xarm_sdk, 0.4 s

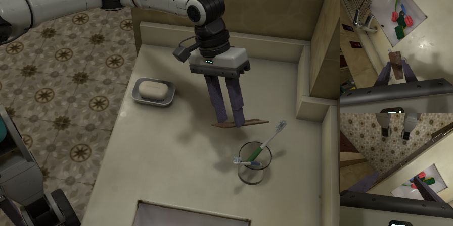R 437 52 289, 0 0 -100, 0 100 0, 128. L 426 605 211, 49 -5 -87, -84 -29 -46, 39. Camera 836 201 1017, -50 30 -81, 55 83 -3
right.set_servo_cartesian([437.4, 52.5, 289.1, 180.0, 0.1, -180.0])
right.set_gripper_position(850)
left.set_servo_cartesian([425.9, 605.2, 210.8, -152.1, -10.7, -76.5])
left.set_gripper_position(258)

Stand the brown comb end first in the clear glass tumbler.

left.set_servo_cartesian([445.1, 602.7, 237.9, -150.2, -22.8, -65.2])
left.set_gripper_position(192)
